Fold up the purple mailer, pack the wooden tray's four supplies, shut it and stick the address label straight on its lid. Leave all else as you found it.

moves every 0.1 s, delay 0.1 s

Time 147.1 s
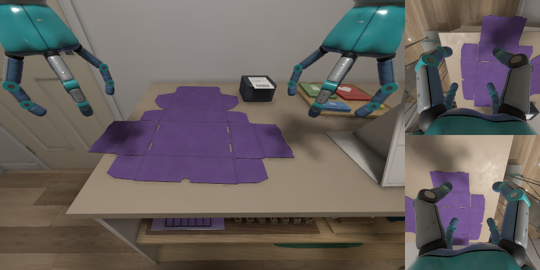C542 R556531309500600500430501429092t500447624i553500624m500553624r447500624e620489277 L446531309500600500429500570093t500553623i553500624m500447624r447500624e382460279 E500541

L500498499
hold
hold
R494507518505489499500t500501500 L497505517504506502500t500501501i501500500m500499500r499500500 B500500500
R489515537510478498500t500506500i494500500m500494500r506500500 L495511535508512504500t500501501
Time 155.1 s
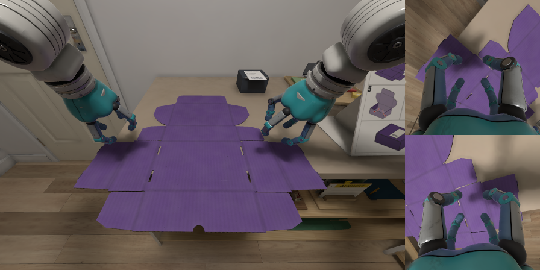C542 R547555319486594531540534415052t500467623i533500623m500533623r467500623e621496274 L450555319500594535500465594053t500533623i533500623m500467623r467500623e386474283 E500541

hold
hold
hold
hold
R494500481499504507500t500492500i508500500m500508500r492500500 L499500510498492492500 B500500500
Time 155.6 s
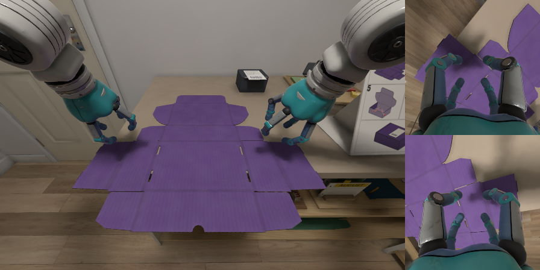C542 R547555319486594531540534415052t500467623i533500623m500533623r467500623e621496274 L450555319500594534500466594053t500533623i533500623m500467623r467500623e386474282 E500541

R487500461497508514500t500487500i513500500m500514500r487500500 L499500519496484484500
R485500452496510518500i512500500r488500500 L499501523494481480500
R484500455496511518500t500493500m500508500 L499502524494482480500
R483501455496511518500 L499502525495481480500
R483501455497510517500e509522468 L499502524495481481500
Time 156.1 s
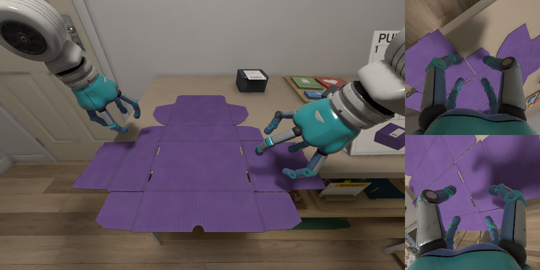C542 R540556299466589530517537408078t500454623i545500623m500546623r455500623e626503263 L450556330520594528465480591053t500533623i533500623m500467623r467500623e383477279 E500541

R482501455497510517500e507524466 L500503523495481481500
R481501455496510518500e503527462 L502504523495481481500
R480501456496510518500e500530456 L502505523495482481500
R479502458497510517500 L503506522495482481500
R479503465497509515500e489533448 L503506518496484483500
